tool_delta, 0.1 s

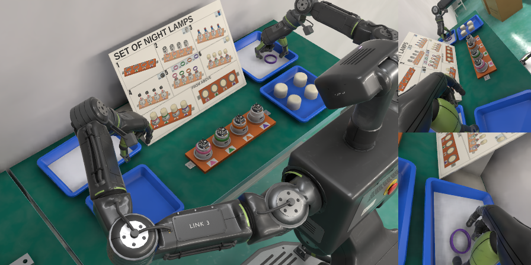R 260 1091 1337, 1 100 -1, -99 1 -12, 39, tips 15 10 116, 15 83 115, 6 43 74, -10 41 66, -21 39 59. L -153 935 780, 1 100 -1, -62 0 -78, 40, tips 15 -9 124, 15 -84 125, 7 -43 74, -10 -40 66, -22 -39 59. Base. Camera 1106, 0 75 67, 100 0 0

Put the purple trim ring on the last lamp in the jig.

R499500512500500500493t501505492i501495493m500500500r500500500l500500500 L500500500500500500499t500500500i500500500m500500500l500500500
